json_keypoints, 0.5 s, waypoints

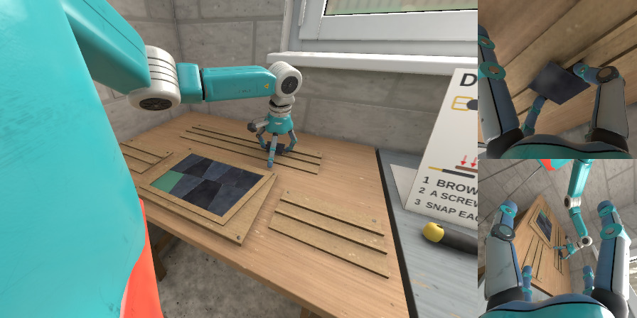R 335 -90 206, -35 93 -7, 89 36 27, 126, tips 0 -73 123, 72 0 123, 0 72 123, -72 0 123. L 520 408 15, 14 11 -98, -59 81 0, 61, tips 0 38 123, 96 0 109, 0 -37 124, -94 0 111. Base. Head 54 34. Camera 129 71 313, 49 67 -57, 81 -59 0
{"right": {"points": [377.9, -202.2, 214.2, 270.2, -116.5, 185.9, 400.6, -64.0, 225.7], "thumb": [0.0, -72.6, 123.2], "index": [72.4, 0.0, 123.3], "middle": [0.0, 72.4, 123.3], "ring": [-72.4, 0.0, 123.3]}, "left": {"points": [503.0, 395.5, 132.9, 496.5, 441.5, 15.0, 544.2, 375.5, 14.7], "thumb": [0.0, 37.6, 123.2], "index": [96.1, 0.0, 108.7], "middle": [0.0, -37.2, 123.6], "ring": [-94.0, 0.0, 110.5]}, "base": [0.0, 0.0, 0.000], "head": [0.940, 0.601]}

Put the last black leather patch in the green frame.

{"right": {"points": [377.6, -202.1, 214.6, 269.9, -116.5, 186.3, 400.2, -64.0, 226.2]}, "left": {"points": [503.3, 395.1, 132.0, 503.7, 431.4, 14.1, 536.7, 385.0, 13.7], "thumb": [0.0, 30.4, 123.2], "index": [95.4, 0.0, 108.9], "middle": [0.0, -25.9, 121.8], "ring": [-95.2, 0.0, 109.3]}, "base": [-0.5, 0.1, 0.000]}
